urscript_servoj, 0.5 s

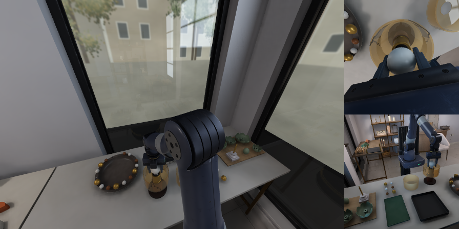R joints -12 25 100 -1 56 -151, 437 79 184, 0 -1 -100, -28 -96 1, 54. Torso joints 524. Base. Camera 27 124 775, 82 -28 -50, -33 -95 0
servoj([-0.2095, 0.4294, 1.7420, -0.0102, 0.9690, -2.6378])
rq_move(130)
set_torso([0.524])
set_base([0.000, 0.000, 0.0000])

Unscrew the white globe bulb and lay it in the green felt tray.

servoj([-0.2113, 0.4223, 1.7412, -0.0157, 0.9766, -2.9183])
rq_move(143)
set_base([0.000, 0.000, 0.0002])
